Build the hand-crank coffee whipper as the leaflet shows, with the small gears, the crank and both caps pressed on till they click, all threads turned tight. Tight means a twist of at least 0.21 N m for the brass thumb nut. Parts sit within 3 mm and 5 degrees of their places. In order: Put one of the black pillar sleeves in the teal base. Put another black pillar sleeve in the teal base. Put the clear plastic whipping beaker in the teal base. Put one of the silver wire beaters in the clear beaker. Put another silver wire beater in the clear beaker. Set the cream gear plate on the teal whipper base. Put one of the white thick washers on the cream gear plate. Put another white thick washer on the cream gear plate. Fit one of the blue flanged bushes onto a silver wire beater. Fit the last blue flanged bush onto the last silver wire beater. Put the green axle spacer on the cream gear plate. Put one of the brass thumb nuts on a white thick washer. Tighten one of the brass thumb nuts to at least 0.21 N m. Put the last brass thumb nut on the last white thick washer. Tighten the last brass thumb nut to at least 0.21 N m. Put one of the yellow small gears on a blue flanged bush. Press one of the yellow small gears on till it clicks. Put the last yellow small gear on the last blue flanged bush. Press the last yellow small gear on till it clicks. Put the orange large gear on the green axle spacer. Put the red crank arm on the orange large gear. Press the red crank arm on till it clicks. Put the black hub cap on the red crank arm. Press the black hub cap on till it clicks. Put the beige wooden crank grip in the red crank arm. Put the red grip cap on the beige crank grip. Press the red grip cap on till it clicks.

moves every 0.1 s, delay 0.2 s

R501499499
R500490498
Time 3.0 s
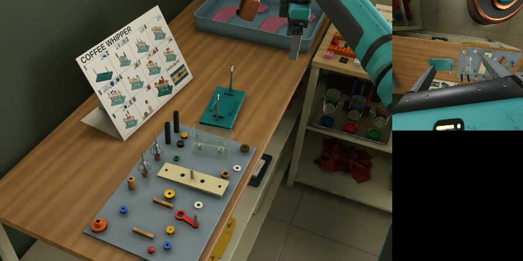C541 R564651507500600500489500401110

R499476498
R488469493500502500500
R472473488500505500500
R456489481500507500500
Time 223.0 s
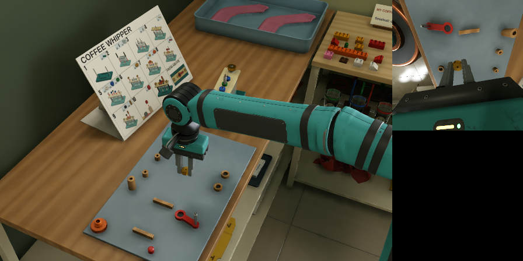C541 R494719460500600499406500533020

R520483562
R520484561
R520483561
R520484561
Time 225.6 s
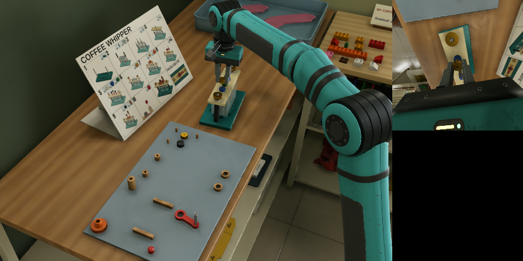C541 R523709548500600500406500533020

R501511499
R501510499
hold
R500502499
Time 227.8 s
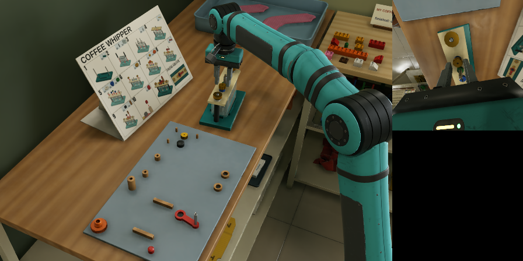C541 R523712549500600500406500533028

R501499499
R501500499
R501502499
R501503499
hold
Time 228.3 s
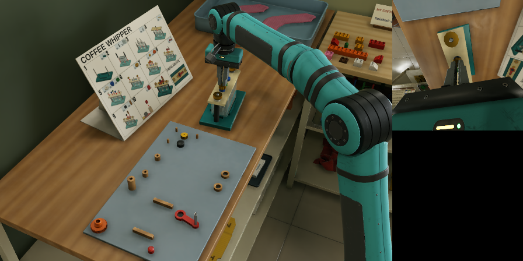C541 R523712549500600500406500533006

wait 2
R501505499
R501510499
R501514499
R501518499500500500500
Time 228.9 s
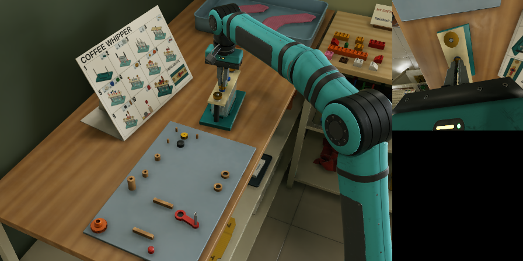C541 R523712549500600500406500533006

R500518499
R500517499
R500512500
R500507500
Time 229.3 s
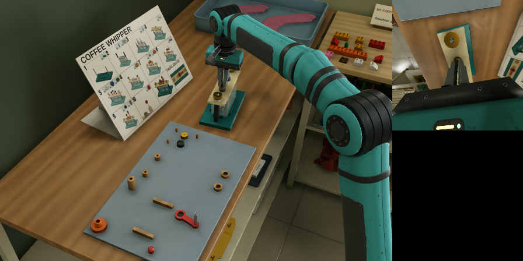C541 R523713548500600501406499533006

R501503499
R501500499
R501500498
hold
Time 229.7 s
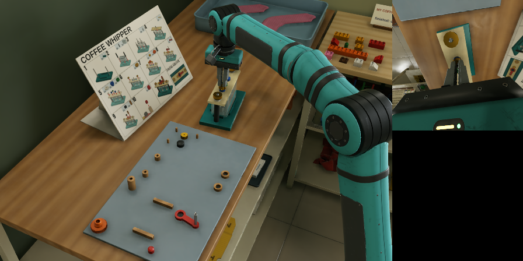C541 R523713549500600500406500533006

hold
R501484498500500501528
R499470496
R494462491500497500500
R487467484500493500500
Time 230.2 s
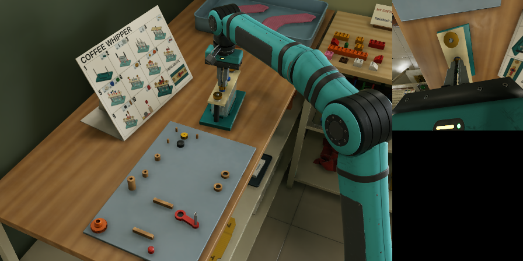C541 R523712549500600500406500533006

R480482479500487500500
R476497474500482500500
R472510470500478500500
R469519466500477500500
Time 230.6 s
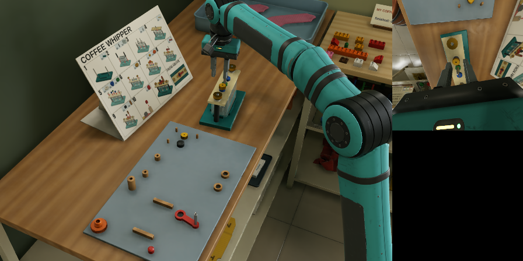C541 R519701545500600500403500526034

R466522464500477501500
R466523463500477501500
R467523464500476501500
R469524466500477500500
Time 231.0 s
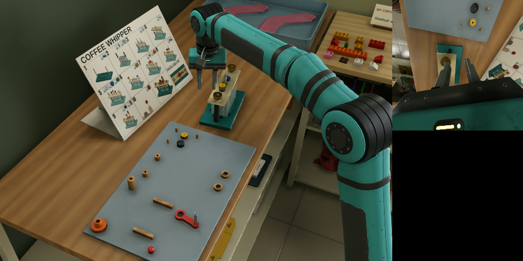C541 R508707534500600500400500499034

R473526471500479500500
R478529477500483500500
R484533483500489501500
R489536487
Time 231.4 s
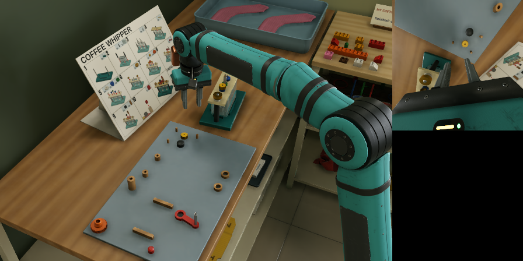C541 R497716522500600500404501471034

R494534492
R498527496
R500516499
hold
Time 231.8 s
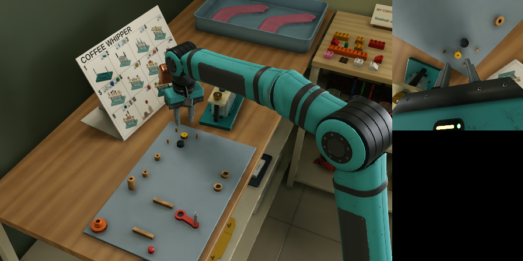C541 R492728517500600500408500462034

R501500499500500500500
hold
hold
R501509499
R501520499
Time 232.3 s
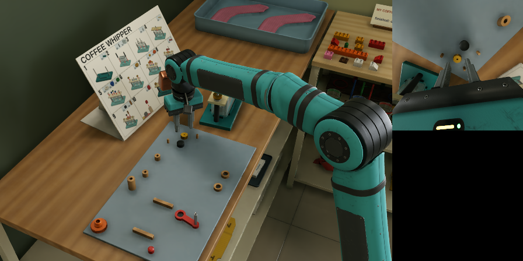C541 R492733517500600500407500462034

R500526499
R500523499
R501513499
hold
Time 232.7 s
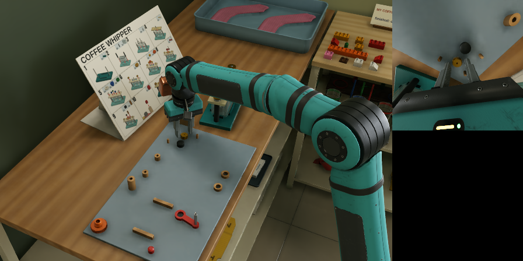C541 R491739517500600500407500462034

hold
hold
R500499499500500500466
hold
hold
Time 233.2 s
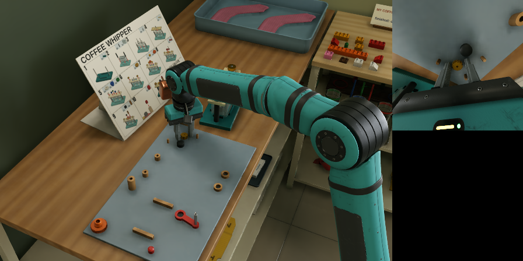C541 R492742517500600500407500462034

hold
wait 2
R501483500
R503466501
R507448506
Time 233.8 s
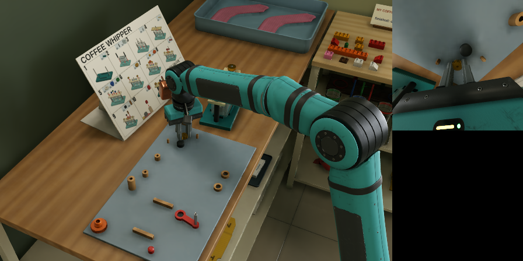C541 R491742517500600500407500462020

R512440512500501500500
R517443520500507500500
R522451527500514500500
R528459535500520500500
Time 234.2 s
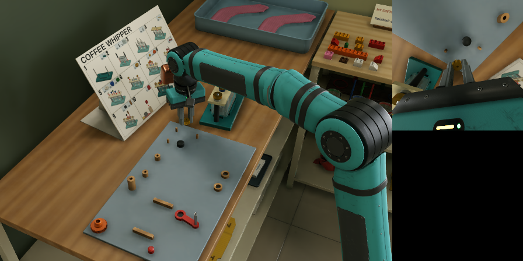C541 R494725520500600500407500463020

R533464542500522500500
R537466546500522500500
R539467547501522500500
R540468548501522499500
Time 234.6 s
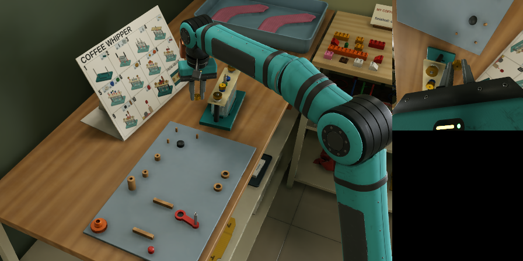C541 R504711533499600499401499485020

R539469548500522499500
R537474545500522499500
R534481541500521500500
R528493533501517500500
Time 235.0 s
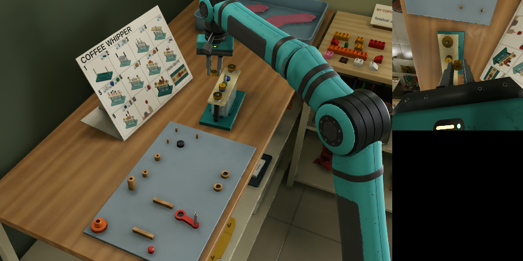C541 R517700550500600500401500512020

R522505526501512500500
R515517517
R509525510
R505527504
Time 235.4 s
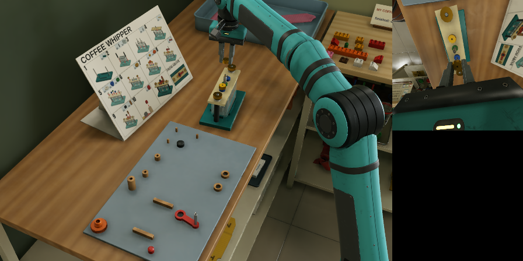C541 R527699562500600500405499532020

R503523502500500500500
R502514500
hold
hold
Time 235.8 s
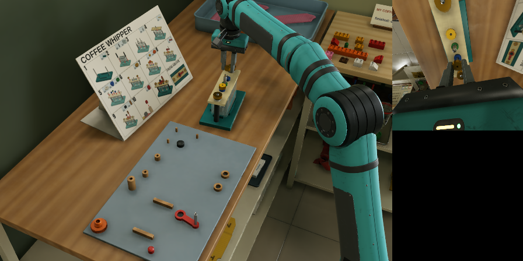C541 R528708564500600500405500533020

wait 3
R501502499
R501506499
R501511499
R501512499
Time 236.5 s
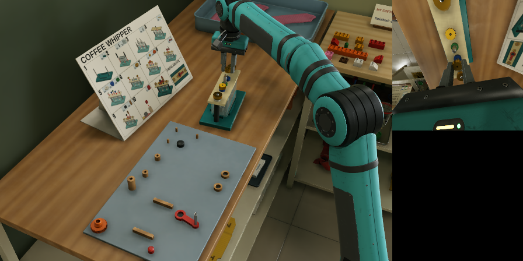C541 R528709564500600500405500533020

R500511499
R500509499
R501506498
hold
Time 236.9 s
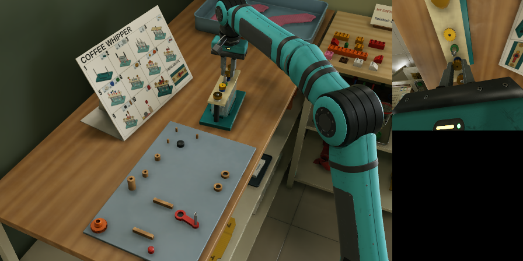C541 R528713564500600500405500533020

hold
hold
R500499500500500500510
R500499500500500500508
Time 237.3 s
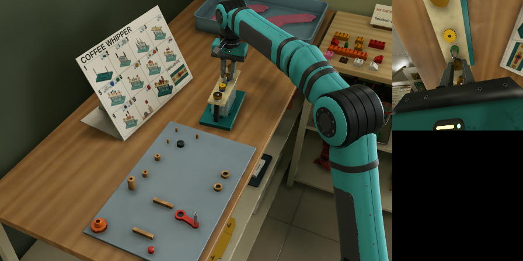C541 R529715564500600500405500533020

hold
hold
hold
R501494498
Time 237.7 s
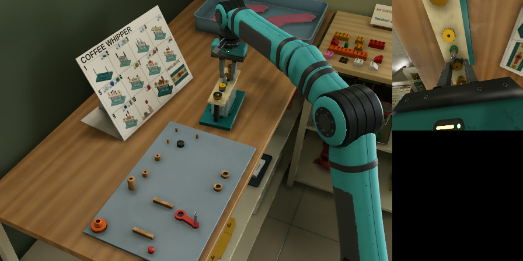C541 R528715564500600500405500533028

R501489499
R501487499
R501488499
hold
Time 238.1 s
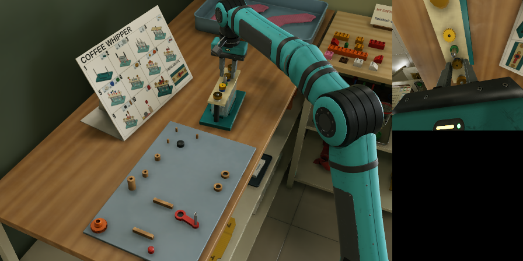C541 R528713564500600500405500533028

hold
R501497499
hold
R501498499
R501499499500500500480
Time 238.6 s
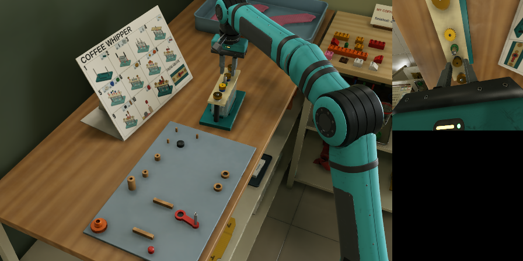C541 R528711564500600500405500533028

hold
hold
R501498499
hold
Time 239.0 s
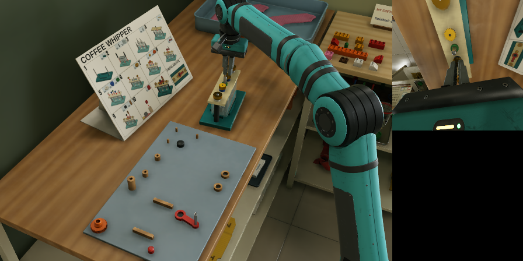C541 R528711564500600500405500533006

R501501499
R501505499
R501509499
R501511499
R501515499
R500518499
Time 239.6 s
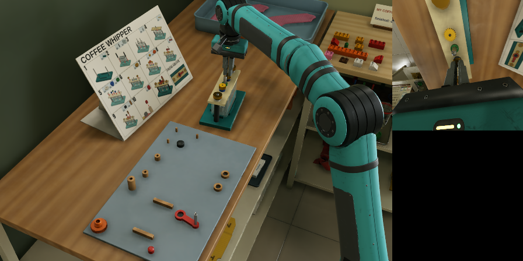C541 R528712564500600500405500533006

R500518499
R500517499
R500512500
R500507500
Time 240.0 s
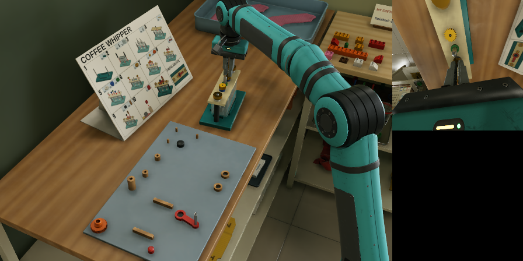C541 R529713564500600501405499533006

R501503499
R501500498
R501499498
hold
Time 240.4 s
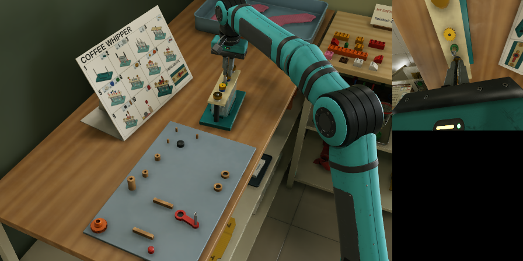C541 R528713564500600500405500533006

hold
R500485497500501500540
R498471494500501500540
R490461482500500500536
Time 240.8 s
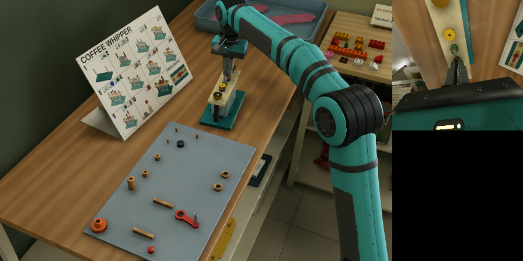C541 R528712564500600500405500533006

R480465467
R471479454
R466493447
R464503444
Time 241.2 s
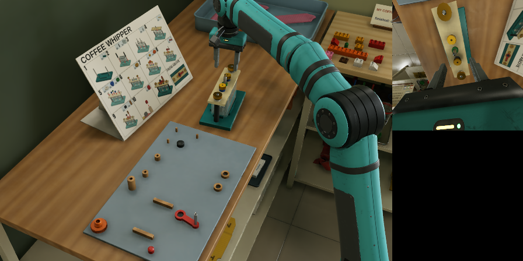C541 R525702559500600500406500533055

R464506444
R464507443
R464506444500500501500
R464506443
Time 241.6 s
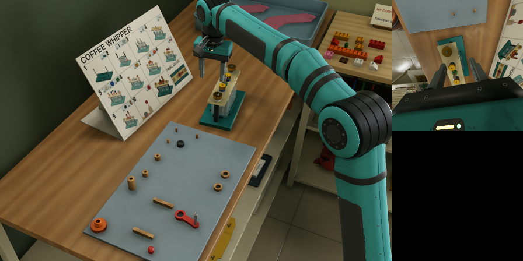C541 R512702541501600500406501533055

R464506444
R464506443
R463506444
R463506444
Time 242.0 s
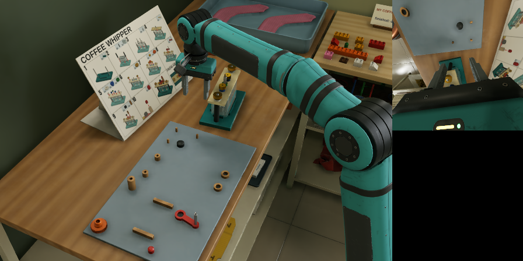C541 R499705521500600500406500533055

R464506444
R464507443
R464506443
R463506443
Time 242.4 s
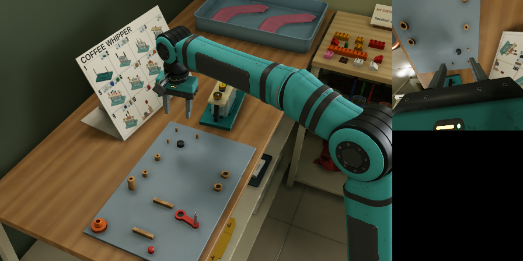C541 R486707502500600500406500533055

R464506444
R464506444
R464507444
R464506443
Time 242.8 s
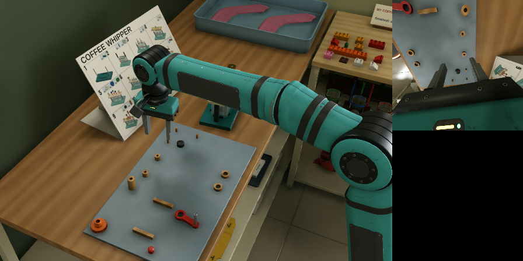C541 R473710482500600500406500533055

R464506443
R464506444
R463507444
R463507444
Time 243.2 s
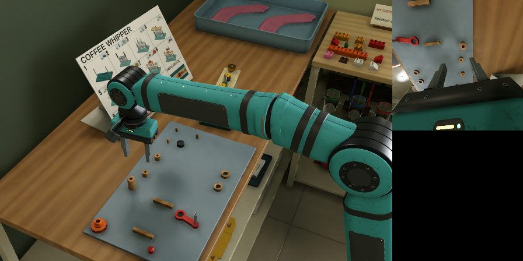C541 R460713463500600500406500533055

R464507444
R467509449
R471514455
R479523466
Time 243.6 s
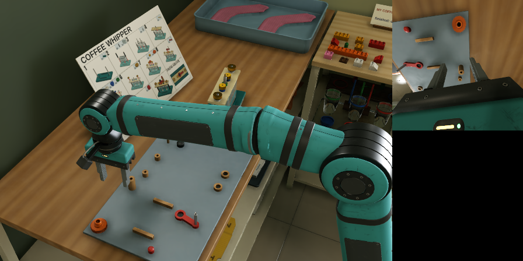C541 R446716444500600500406500533055

R486530476
R493531487
R497526494
R500515498
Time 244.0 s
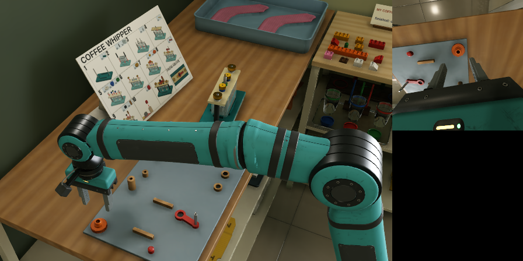C541 R437723430500600500406500533055

R501506499
hold
hold
hold
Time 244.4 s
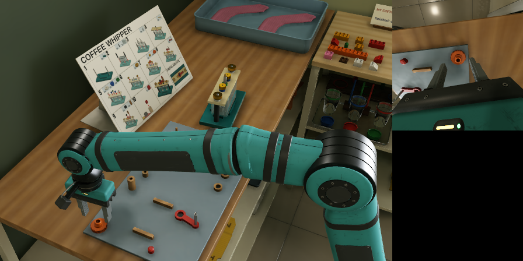C541 R436730429500600500406500533055

R501506499
R501514499
R501523499
R500525500
R501522500
